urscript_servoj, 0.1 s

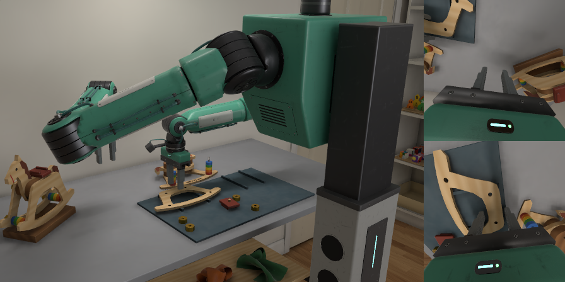R joints 57 3 -88 79 -123 85 -13, 504 109 52, -1 0 -100, 100 0 -1, 47. L joints 47 53 -53 103 67 -95 40, 561 334 176, 0 -1 -100, 1 100 -1, 34. Torso joints 721. Base. Camera -683 951 673, 73 -61 -31, -64 -77 2
servoj([0.9895, 0.0445, -1.5280, 1.3830, -2.1427, 1.4774, -0.2189]) # right
rq_move(146) # right
servoj([0.8212, 0.9238, -0.9318, 1.7909, 1.1607, -1.6546, 0.7016]) # left
rq_move(176) # left
set_torso([0.721])
set_base([0.000, 0.000, 0.0000])

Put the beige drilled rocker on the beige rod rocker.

servoj([0.9762, 0.0399, -1.5385, 1.3566, -2.1535, 1.4524, -0.2305]) # right
set_base([0.000, 0.000, 0.0002])
